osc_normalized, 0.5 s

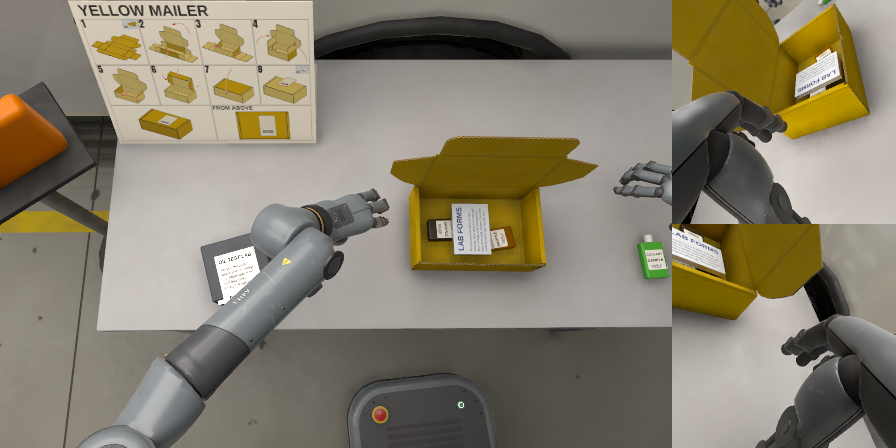R 528 -371 126, 12 0 -99, 72 69 9, 96, tips 17 -13 122, 29 106 123, 6 107 125, -18 107 121. L 541 180 127, 12 -6 -99, -32 94 -9, 96, tips 17 13 122, 29 -105 124, 6 -107 124, -18 -107 121. Base. Camera 325 244 1014, 25 -4 -97, -11 -99 1

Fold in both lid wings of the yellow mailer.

[0.000, 0.000, 0.000, 0.000, 0.000, 0.000, -1.00, 0.000, 0.000, 0.000, 0.000, 0.000, 0.000, 0.000, 0.000, 0.000, 0.000, 0.000, 0.000, 0.000, 0.000, 0.000, 0.000, 0.000, 0.000, -1.00, 0.000, 0.000, 0.000, 0.000, 0.000, 0.000, 0.000, 0.000, 0.000, 0.000, 0.000, 0.000, 0.006, 0.000, 0.004]
